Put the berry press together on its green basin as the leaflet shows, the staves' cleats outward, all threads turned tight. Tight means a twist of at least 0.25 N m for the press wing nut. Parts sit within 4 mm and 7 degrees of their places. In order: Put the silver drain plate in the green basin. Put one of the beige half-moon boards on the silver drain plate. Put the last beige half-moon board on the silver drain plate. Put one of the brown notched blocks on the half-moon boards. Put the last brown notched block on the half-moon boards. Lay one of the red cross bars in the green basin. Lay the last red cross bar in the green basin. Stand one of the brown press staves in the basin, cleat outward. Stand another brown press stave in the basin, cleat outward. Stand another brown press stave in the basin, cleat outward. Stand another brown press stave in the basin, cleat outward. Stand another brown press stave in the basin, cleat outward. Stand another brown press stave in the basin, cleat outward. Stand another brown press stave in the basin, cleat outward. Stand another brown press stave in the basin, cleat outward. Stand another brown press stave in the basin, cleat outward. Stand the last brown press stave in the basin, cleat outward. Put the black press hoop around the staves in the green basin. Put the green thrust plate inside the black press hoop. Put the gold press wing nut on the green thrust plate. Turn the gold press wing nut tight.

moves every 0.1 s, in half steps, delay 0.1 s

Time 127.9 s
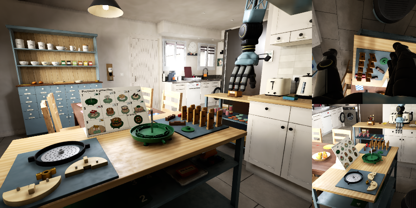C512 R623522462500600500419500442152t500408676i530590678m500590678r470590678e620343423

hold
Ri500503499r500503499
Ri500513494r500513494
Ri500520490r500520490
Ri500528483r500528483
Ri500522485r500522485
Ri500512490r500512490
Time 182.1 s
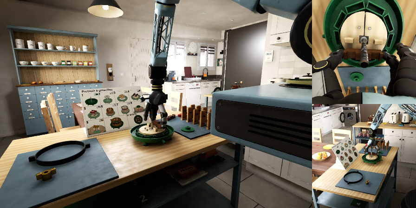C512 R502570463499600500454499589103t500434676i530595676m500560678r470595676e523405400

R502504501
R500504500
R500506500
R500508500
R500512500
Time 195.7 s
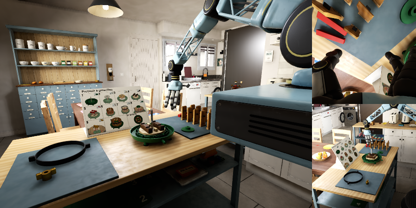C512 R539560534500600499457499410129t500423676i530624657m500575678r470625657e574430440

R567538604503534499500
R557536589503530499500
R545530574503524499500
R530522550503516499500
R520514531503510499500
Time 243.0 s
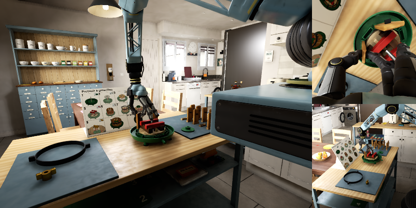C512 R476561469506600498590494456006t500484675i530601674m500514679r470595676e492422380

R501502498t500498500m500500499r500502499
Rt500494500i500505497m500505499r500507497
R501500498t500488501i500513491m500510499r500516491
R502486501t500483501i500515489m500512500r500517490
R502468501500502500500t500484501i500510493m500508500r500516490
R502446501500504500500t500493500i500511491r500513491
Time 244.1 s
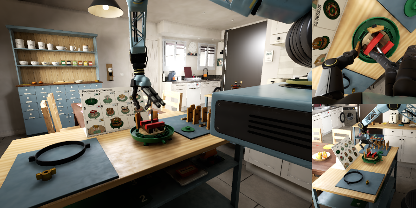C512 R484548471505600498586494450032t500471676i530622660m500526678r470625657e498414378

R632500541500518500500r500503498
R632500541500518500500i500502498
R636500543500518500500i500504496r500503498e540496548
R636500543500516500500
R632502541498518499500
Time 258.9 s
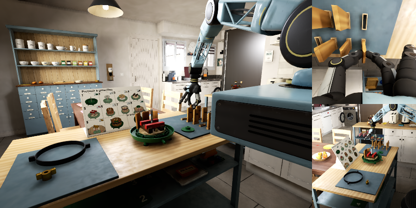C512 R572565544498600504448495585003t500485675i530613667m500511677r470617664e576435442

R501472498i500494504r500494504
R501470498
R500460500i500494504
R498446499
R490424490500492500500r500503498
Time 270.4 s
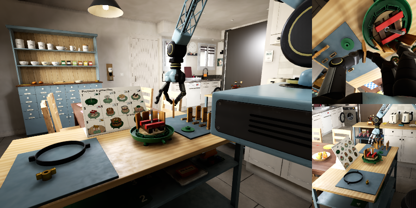C512 R524542469494600501400494505003t500486675i530595676m500512677r470594676e565386401

R474546477497474501500
R492538494499484502500
R500528500
R502522501
R500518500
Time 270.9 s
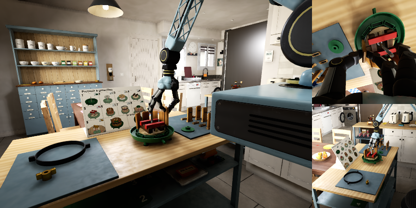C512 R516551463493600499402493483003t500486675i530595676m500512677r470594676e562390406

R500516500
R500510500
R500504500
hold
hold
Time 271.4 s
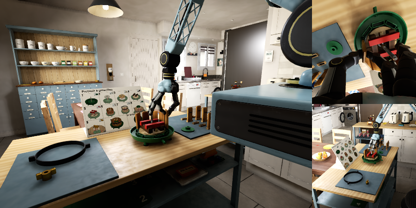C512 R516554463493600499402493484003t500486675i530595676m500512677r470594676e561392408

hold
R501500498
R502502496
R502504496
R501506498
R498506499
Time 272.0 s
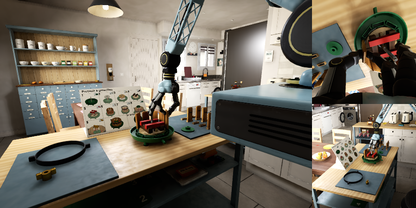C512 R516555462493600499402493484003t500486675i530595676m500512677r470594676e561392408

R498504499
R500504500
R502506501
R500508500
R500508500
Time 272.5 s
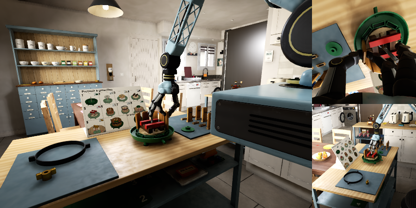C512 R516557462493600499402493484003t500486675i530595676m500512677r470594676e560393409

R501510498
R500514500
R500516500
R500514500
R500508500
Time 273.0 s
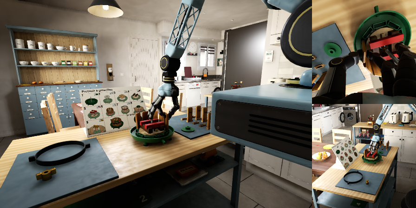C512 R516560462493600499402493484003t500486675i530595676m500512677r470594676e559395411

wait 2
Rt500515493m500475488
R501502498t500501500m500499500
Rt500499500m500501500
hold
R500502500t500499499
Rt500499500m500500499
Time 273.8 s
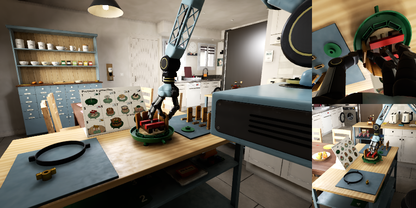C512 R516560462493600499402493484007t500484675i530595676m500515678r470594676e559395411

Rt500495500i500502499m500504500r500502499
R500496500t500490501i500515492m500510500r500515492
R502482501t500487500i500517491m500512500r500517491
R504466502t500492500i500516490m500508500r500517490
R511448508500508500500t500496500i500515489r500515490
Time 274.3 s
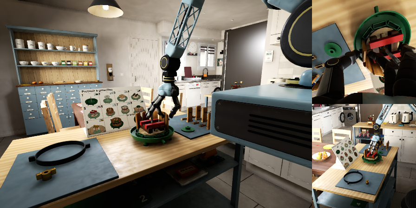C512 R516558462493600499402493484027t500474675i530609669m500524678r470608669e560394410

R524440519498518499500i500513490r500513490
R554448544498532499500i500510492r500510492
R583466566500542500500
R604484582500548500500i500502498e530502511
R611494589499550497500e527512521
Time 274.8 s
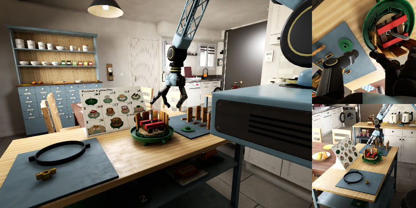C512 R529546473493600501401493508031t500472675i530624658m500526678r470624658e566388406

R612500591499552497500r500501499e527520530
R614502592501552498500
R615500590501552498500
R613500590501552498500
R612500591501550498500
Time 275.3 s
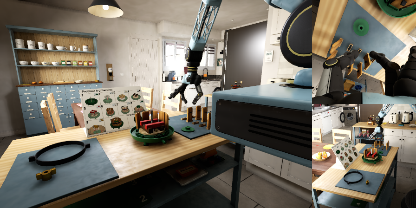C512 R558546495495600502414495552031t500472675i530624657m500526678r470625657e574393413

R611502590500550500500
R604506582500546500500
R588514569501540498500
R559524547501530498500
R533532527501520498500
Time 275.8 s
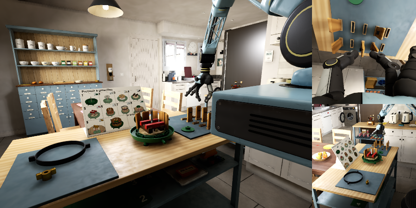C512 R584548516497600503442496581031t500472675i530624657m500526678r470625657e581404424

R514530512503510499500
R506522506
R502518501
R502518501
hold
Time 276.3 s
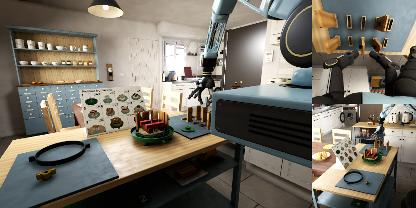C512 R587555519497600504447495585031t500472675i530624657m500526678r470625657e582409428

hold
hold
hold
hold
R501514498t500503500m500497500
R502530496t500504500m500495500
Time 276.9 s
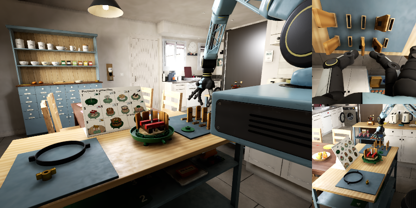C512 R587556519497600504447495585031t500472675i530624657m500526678r470625657e583410429

R502538496498502499500
R501536498t500504500m500495500
R500528500t500504500m500495500
R500520500t500504500m500495500
Rt500504500m500495500
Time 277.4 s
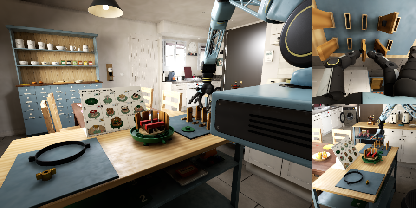C512 R587564518498600504448496585018t500478675i530624657m500519678r470625657e582414432

Rt500504500m500495500
Rt500504500m500495500
Rt500504500m500495500
Rt500504500m500495500
Rt500504498i500499501m500491496r500499501
Rt500516493i500495505m500474486r500494505
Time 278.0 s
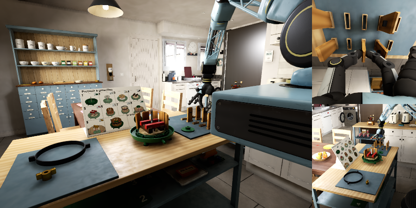C512 R587564518498600504448496585007t500483676i530624657m500513679r470625657e582415432

Rt500526486i500493506m500460474r500493506
R500490500t500529484i500493506m500458471r500492506
R499478497i500492506m500458472r500492506
R497472496i500492506r500492506
R493470492i500492506r500492505
